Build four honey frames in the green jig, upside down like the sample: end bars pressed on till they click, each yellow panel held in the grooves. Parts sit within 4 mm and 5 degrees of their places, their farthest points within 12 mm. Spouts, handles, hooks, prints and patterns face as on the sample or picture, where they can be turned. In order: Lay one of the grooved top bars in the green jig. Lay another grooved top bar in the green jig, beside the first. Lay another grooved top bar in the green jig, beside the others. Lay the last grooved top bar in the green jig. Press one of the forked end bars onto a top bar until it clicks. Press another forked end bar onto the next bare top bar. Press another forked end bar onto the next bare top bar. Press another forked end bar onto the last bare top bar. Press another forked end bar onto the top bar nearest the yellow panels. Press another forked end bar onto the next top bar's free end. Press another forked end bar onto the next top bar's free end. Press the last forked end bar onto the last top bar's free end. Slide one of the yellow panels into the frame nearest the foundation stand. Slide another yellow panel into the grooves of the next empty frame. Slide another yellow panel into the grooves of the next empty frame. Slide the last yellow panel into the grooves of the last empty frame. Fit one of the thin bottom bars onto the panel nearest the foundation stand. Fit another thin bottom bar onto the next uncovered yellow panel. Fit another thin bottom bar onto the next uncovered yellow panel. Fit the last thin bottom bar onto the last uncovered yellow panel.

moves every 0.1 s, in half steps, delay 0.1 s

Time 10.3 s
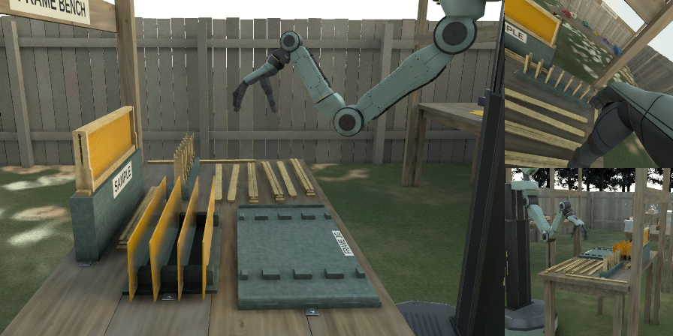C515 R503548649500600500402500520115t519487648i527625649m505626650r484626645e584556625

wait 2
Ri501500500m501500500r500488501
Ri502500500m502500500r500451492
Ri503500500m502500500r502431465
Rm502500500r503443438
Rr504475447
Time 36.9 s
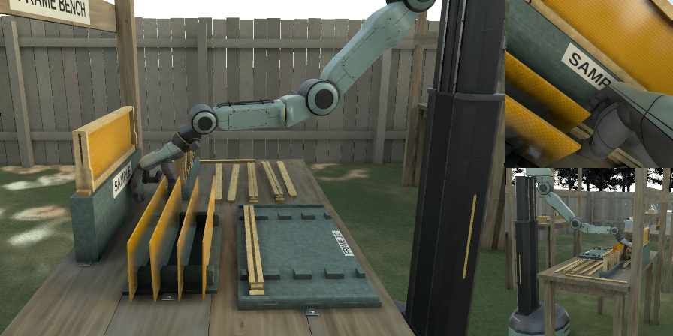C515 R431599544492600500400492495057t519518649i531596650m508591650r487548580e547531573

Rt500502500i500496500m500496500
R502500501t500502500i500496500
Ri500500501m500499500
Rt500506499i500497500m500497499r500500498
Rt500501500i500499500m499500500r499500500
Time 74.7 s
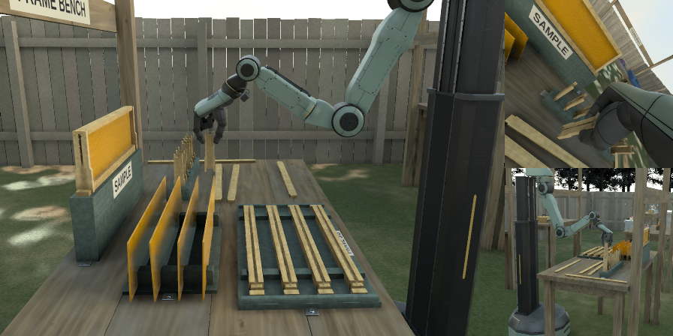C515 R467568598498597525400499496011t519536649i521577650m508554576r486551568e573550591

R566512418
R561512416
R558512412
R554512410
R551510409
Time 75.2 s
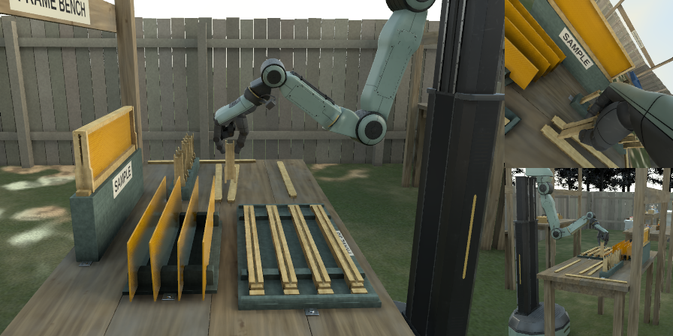C515 R484570575498597525400499496011t519536649i521577650m508554576r486551568e588555585

R545508406
R541510406
R533510414
R525508426
R518504447
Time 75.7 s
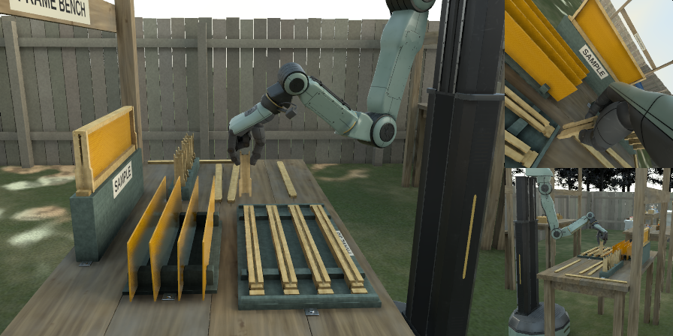C515 R496573550498597525400499496011t519536649i521577650m508554576r486551568e593556579

R512502468
R506502487
hold
hold
hold
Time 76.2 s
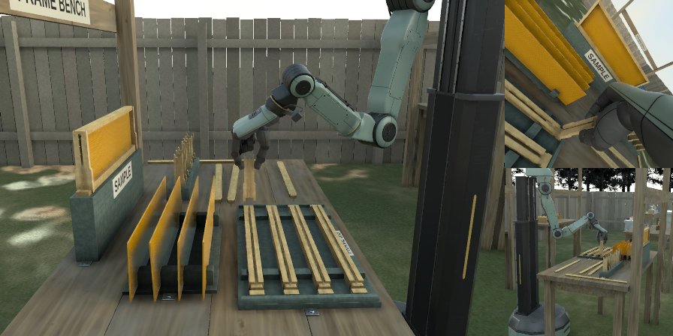C515 R498574544499597525400500496011t519536649i521577650m508554576r486551568e593555577

hold
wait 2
R498504499499502502500
R496512498501504503500
R498518499
R500518500
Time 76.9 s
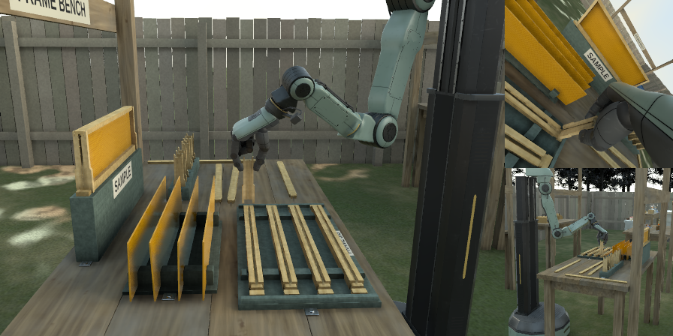C515 R497575543498597525400499498011t519536649i521577650m508554576r486551568e594556577

R500518500
R500516500
hold
R500502500
hold
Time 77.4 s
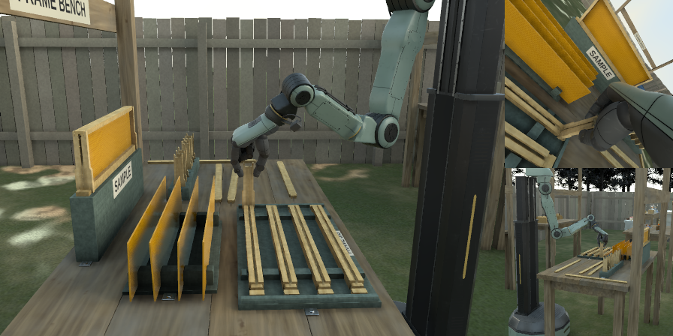C515 R497579543498597525400499498011t519536649i521577650m508554576r486551568e595556578

Rt503518495
R500500500t504523493i503479493
R500506500t506537485i506465485m500499501r500500501
R500512500t507546477i509456477
R500514500i509455477r499500500
R500514500t506546477m500500499r500500499
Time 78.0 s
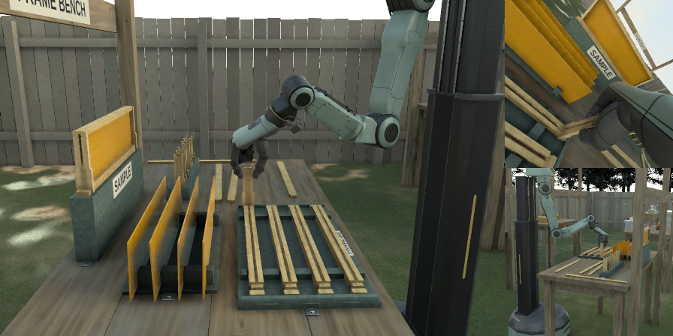C515 R497580543498597525400499498009t520538648i521577650m508553577r486551569e595556578

R500514500t507544478i510454476
hold
R501514503
hold
hold
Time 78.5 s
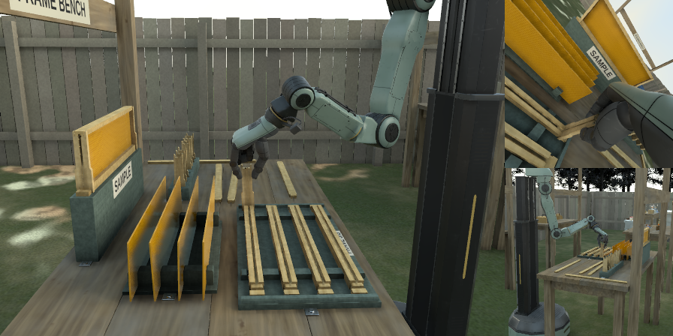C515 R497581543497597525400498498008t519540647i520579650m508554576r486551568e596556578

Rt507542480i510451475m500501500
hold
R502520501
R502526501
Rt507543478i510452476
hold
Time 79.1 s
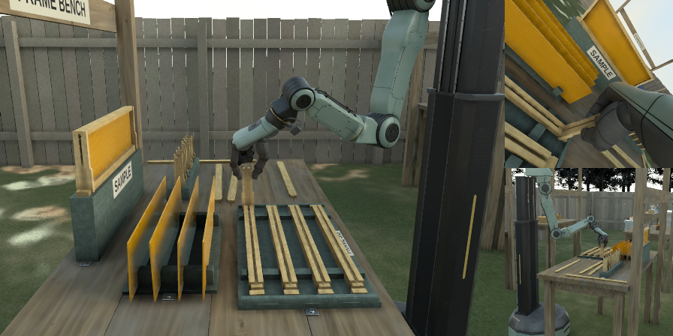C515 R497581543497597525400498498008t518540647i520579650m508554576r486551568e596556578

R499520502501500498500
hold
hold
R501510503t506534486i507462485
R501502503t502512497i502486497
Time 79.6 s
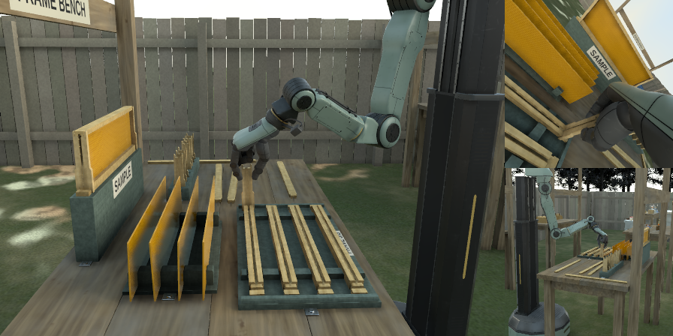C515 R497581543497597525400497498008t517540647i520579650m508554576r486551568e596556578

R499500502t499500500i500501500
Rt500500499
R501502503t500500499
Ri500500499
Rt500498500i500502500
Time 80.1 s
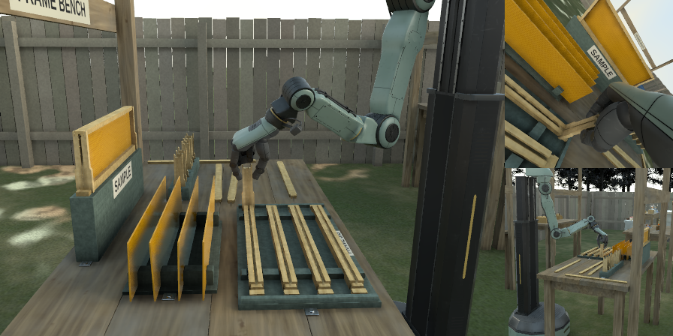C515 R497581543498597525400498498012t517537647i520581650m508554576r486551568e596556578

hold
R500494500t500493500i499505500m500499503r500499503
R500482500t501489501i499508500m500499507r500499506
R500464500t502488501i500508500m500500507r500499506
R500444500m500500507r500499507
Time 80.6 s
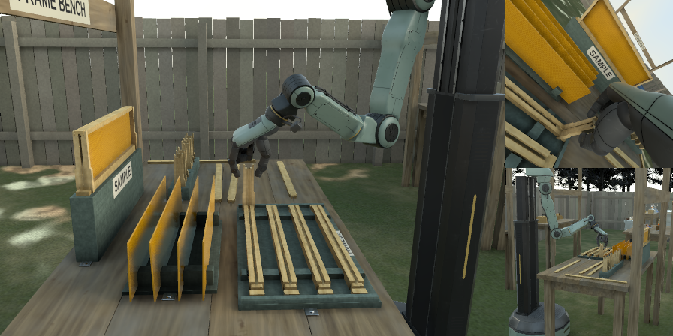C515 R497579543498597525400498498025t518528648i519589650m508553581r487550572e595556578

R496440505i500501500m500499506r500499506
R492454514i500498500m500499505r500499504
R479474532i500498500m500499503r500499502
R466492555i500499500m500500502
R454502571r500500501
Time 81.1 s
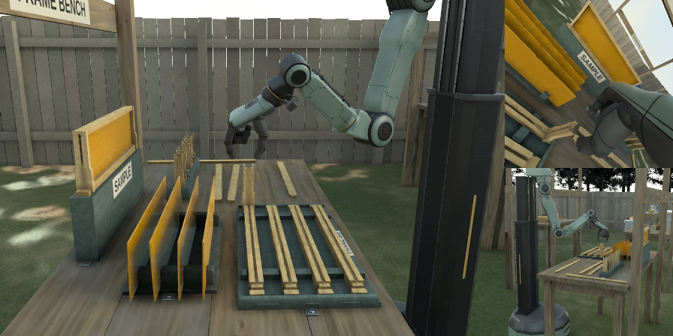C515 R494567549498597525400498498031t519522648i520590650m508552589r487548579e590555576

R447504581
R445502587500500500500
R444502589
R444504589
R444504589
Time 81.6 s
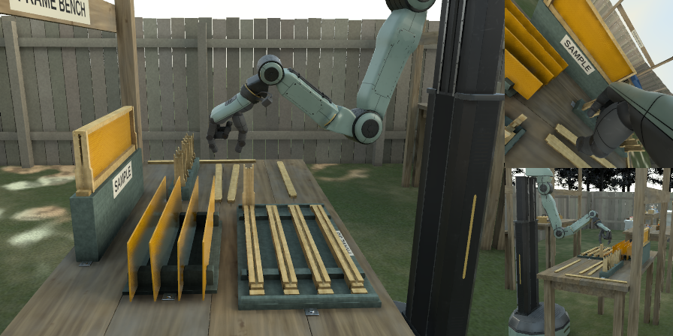C515 R479568572499597525400499498031t519522648i520590650m508552589r487549580e584553582

R444502589
R444502589500498500500
R445504587
R445504587
R444502589
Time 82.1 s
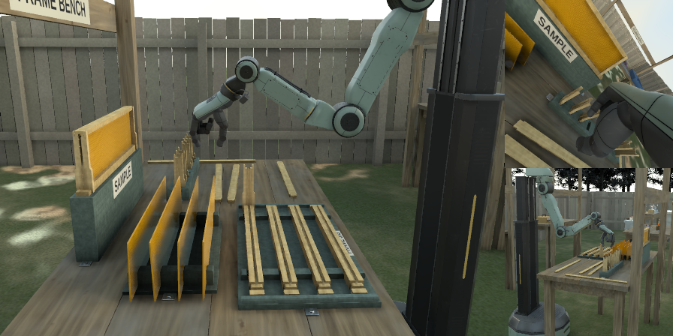C515 R464569597500597524400500497031t519522648i520590650m508552589r487549580e573550589

R444502589
R445502587
R445504587
R447504581
R453502573
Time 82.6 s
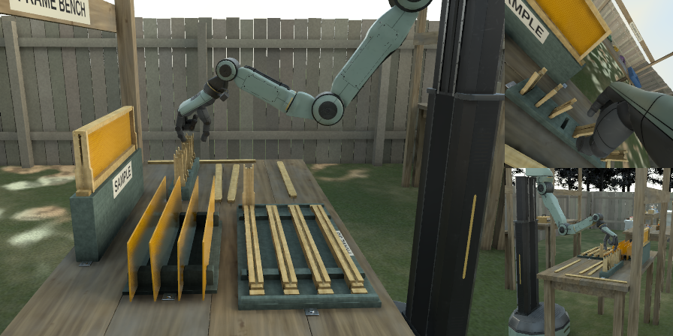C515 R448570622500597524400500497031t519522648i520590650m508552589r487549580e560542599

R463500558
R476500537
R488502517
R496500505
R498500499500498500500
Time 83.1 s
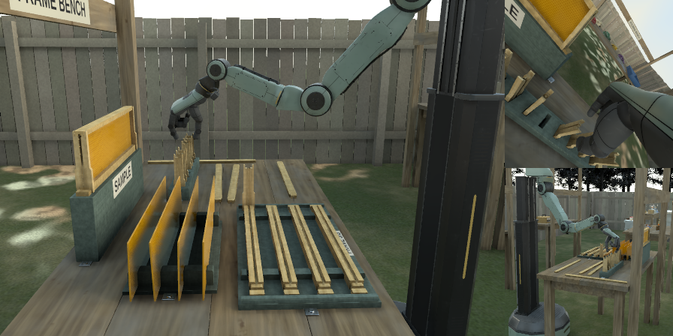C515 R441570634499597524400500497031t519522648i520590650m508552589r487549580e552536606

hold
R501500498
R501504498t500503500i500496500
R501512498t500504500i500495500
R500522500t500504500i500495500
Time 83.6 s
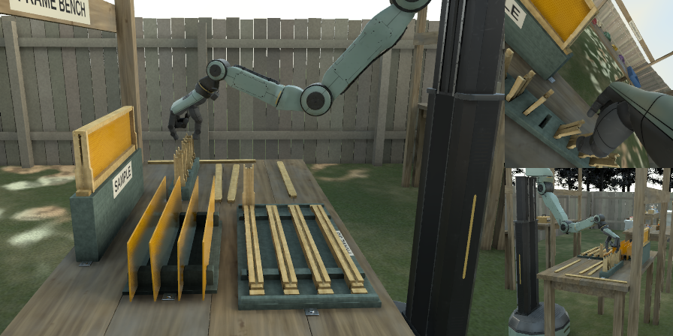C515 R441571633499597524400500496027t519524648i520587650m508552589r487549580e552536606

R498532499t500504500i500495500
R498538499t500503500i500494500
R498536499t500503500i500494500
R501528498t500503500i501494500
R501520498t500504500i501494500
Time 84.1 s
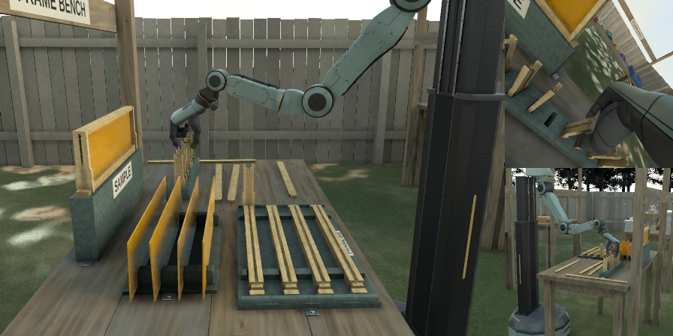C515 R440580633499597524400500496019t520528648i520580650m508552589r487549580e553537606

R500512500t500504500i501494500
Rt500504500i500494500
Rt500502500i500497499
Rt501508498i502491497m500500498r500500498
Rt501515496i502485495m500500496r500500496
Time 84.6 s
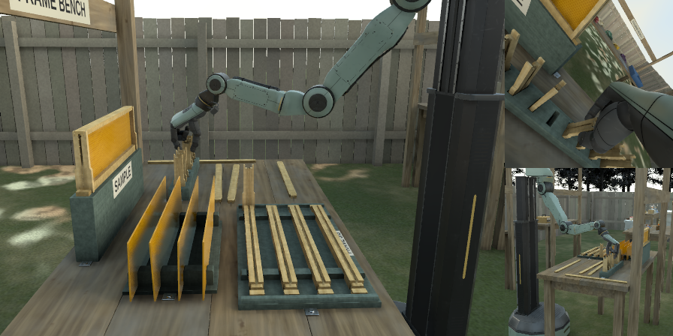C515 R440582633499597524400500496014t519531649i521575650m508553589r487549580e554537605

Rt502518495i503483494
Ri503482494m500500496r500500496
Rm500500496r500500497
Rm500500496r500500497
R500492500m500500496r500501497
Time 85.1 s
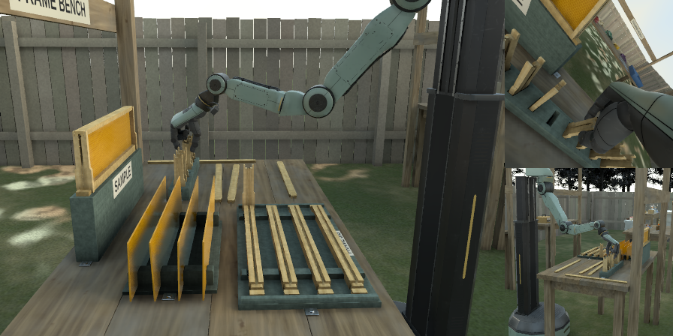C515 R440582633499597524400500496012t520533648i522574650m508553582r487549573e554537605

R500480500
R501464498m500500496r500501497
R503446499
R509446489m500501497r500501497
R523466473
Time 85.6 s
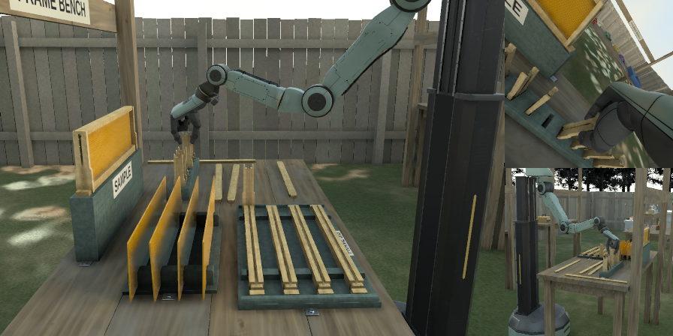C515 R441573633499597524400500496012t520533648i522574650m508553577r487550570e553537606

R540486452
R556496431
R565498420
R570500415
R570500414
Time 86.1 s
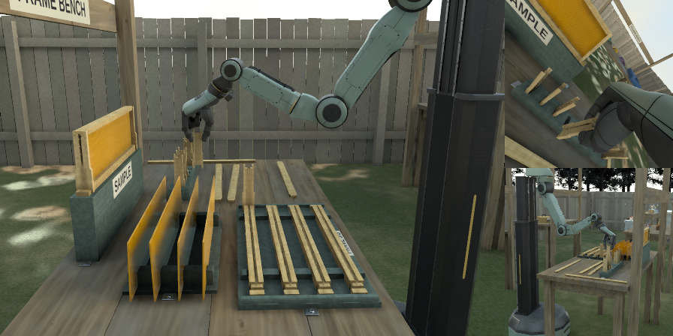C515 R457569614498597524400499496012t520533648i522574650m508554576r487551568e566546597

R570502414
R570502415
R570500414
R570500414
R570500414
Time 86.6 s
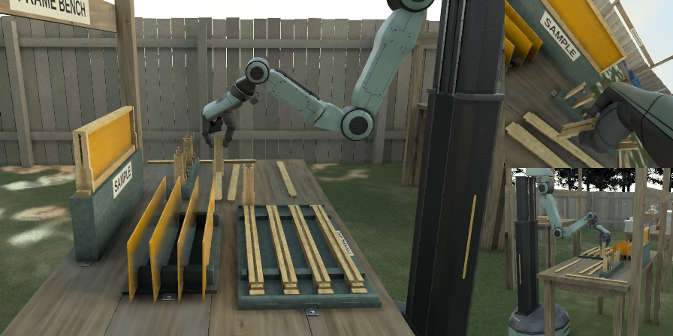C515 R474569592498597524400499496012t520533648i522574650m508554576r487551568e580552589

R569500413
R569500413
R570502414
R570500414
R570500414
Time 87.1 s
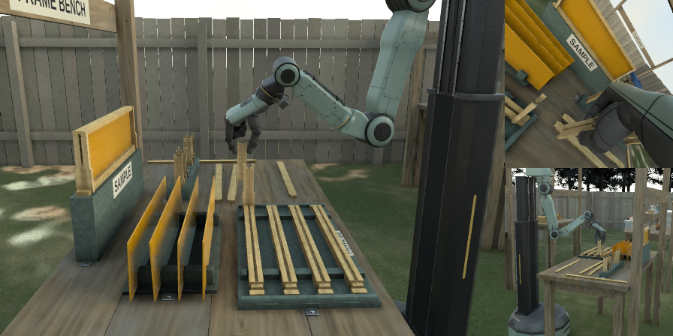C515 R494569568498597524400499496012t520533648i522574650m508554576r487551568e593556584

R570500414
R566504418
R558512426
R543520445
R524526471
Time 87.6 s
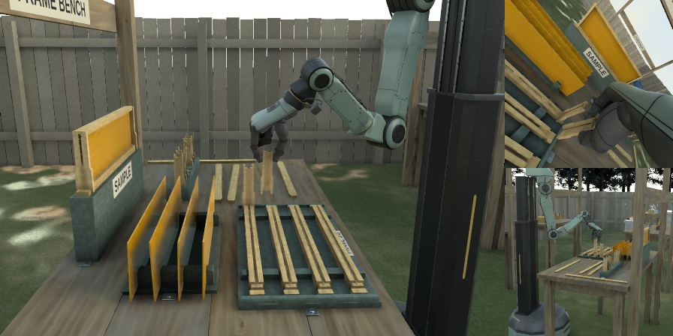C515 R511570547498597525400499496012t520533648i522574650m508554576r487551568e602557582

R509522491
R501510498
hold
hold
hold
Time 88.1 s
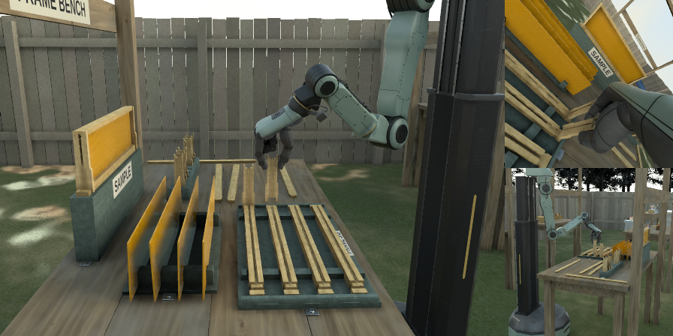C515 R513574544499597524400500496012t520533648i522574650m508554576r487551568e604558582

hold
hold
Rt503518496r500501499
hold
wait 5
R498506499501502498500
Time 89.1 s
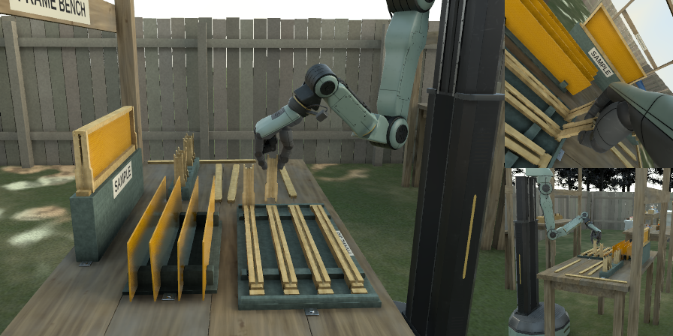C515 R513574544499597524400500496012t520533649i522574650m508554576r486552567e604558582

R498512499502502496500
R498516499503502497500
R500518500
R500518500
R500516500
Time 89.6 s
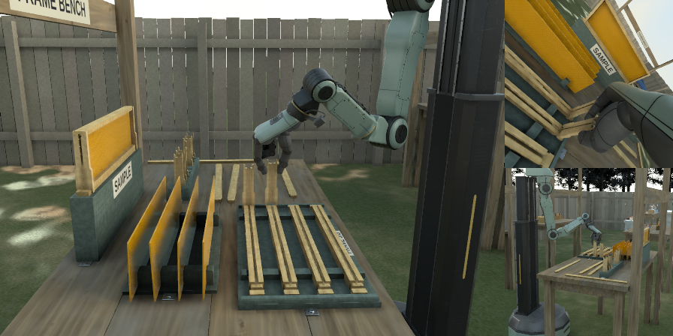C515 R513578544501597526400502497012t520533649i522574650m508554576r486552567e604558582

R500508500
R500502500
hold
hold
R500506500t503530490i504472489m500500501r500500501
R500512500t506544480i508458478
